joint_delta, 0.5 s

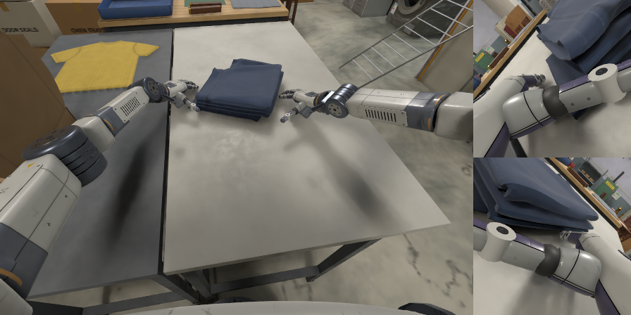R joints 87 42 -115 72 76 -12 23, 729 -243 -7, 25 11 -96, 88 39 27, 96, tips 122 1 32, 24 132 109, 4 139 114, -16 133 108, -36 119 90. L joints 70 15 -74 28 98 -26 -36, 833 165 -21, 31 -9 -95, -82 47 -31, 96, tips 122 -2 32, 24 -130 111, 7 -135 117, -15 -134 108, -35 -118 91. Torso joints 612. Base. Head -3 52. Camera 125 -4 517, 62 -3 -78, -5 -100 0

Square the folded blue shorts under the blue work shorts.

R496498511505469491527500t500500499i501503497m500500500r500500500l500499501 L503496485513480506537500t499502500i500497497m500500500r500501501l500499501 B500500500
